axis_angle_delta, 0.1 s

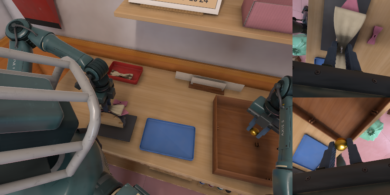R 513 -391 233, -1 0 -100, -27 -96 1, 26. L 321 135 155, 0 0 -100, 92 40 0, 19. Base. Camera 43 -272 783, 51 37 -77, 60 -80 1

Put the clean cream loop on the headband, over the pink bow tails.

right position: 0.0 0.0 0.0; gripper: 0.0
left position: 0.0 0.0 -0.3; rotation: -0.50 -0.85 -0.13 0.1; gripper: 1.4
base: 0.0 0.0 0.0
